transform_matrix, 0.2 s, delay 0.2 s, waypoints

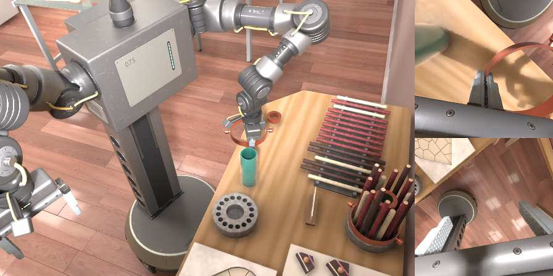R 420 -479 1249, 0 0 -100, 0 -100 0, 110. L 362 184 878, 0 -1 -100, -75 66 -1, 2. Base. Camera 901 -459 1813, -53 44 -73, 71 70 -10
right matrix: 1.000 -0.001 0.000 0.420 -0.001 -1.000 -0.001 -0.479 0.000 0.001 -1.000 1.249; gripper: 0.110
left matrix: -0.658 -0.753 0.003 0.362 -0.753 0.658 -0.006 0.184 0.003 -0.007 -1.000 0.878; gripper: 0.002
base: 0.000 0.000 0.000

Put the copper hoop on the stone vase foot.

right matrix: 1.000 -0.001 0.000 0.419 -0.001 -1.000 0.000 -0.480 0.000 0.000 -1.000 1.249
left matrix: -0.398 -0.917 -0.003 0.341 -0.917 0.398 -0.002 0.121 0.003 0.002 -1.000 0.908; gripper: 0.000
base: 0.000 0.000 -0.001
